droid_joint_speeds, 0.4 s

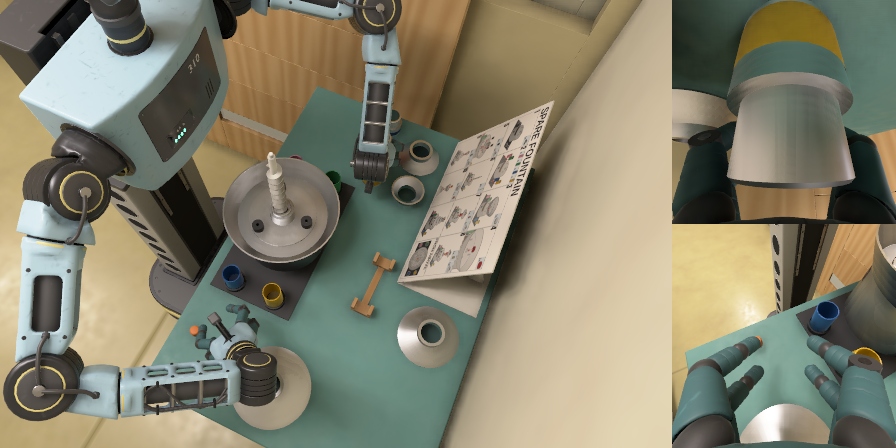R joints 35 66 -60 102 104 -97 -34, 277 -270 110, -63 32 -71, 44 90 2, 48, tips 18 -32 131, 19 32 131, -19 32 131, -19 -31 131. L joints 81 28 -129 91 -109 91 -97, 389 299 37, -12 68 -72, -99 -17 0, 41, tips 18 28 130, 19 -29 131, -19 -29 131, -19 28 130. Torso joints 738. Base. Camera 570 -400 1143, -16 38 -91, 91 42 1

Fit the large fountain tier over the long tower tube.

[-0.05, 0.20, 0.11, 0.16, -0.10, 0.32, -0.34, 0.39, 0.000, 0.000, 0.000, 0.000, 0.000, 0.000, 0.000, 0.000, 0.000, 0.000, 0.000, 0.000, 0.28, 0.25, 0.22, 0.55, 0.42, 0.39, 0.47, 0.77, 0.000, 0.000, 0.000, 0.000, 0.000, 0.000, 0.000, 0.000, 0.000, 0.000, 0.000, 0.000, 0.000, 0.000, 0.000, 0.000]
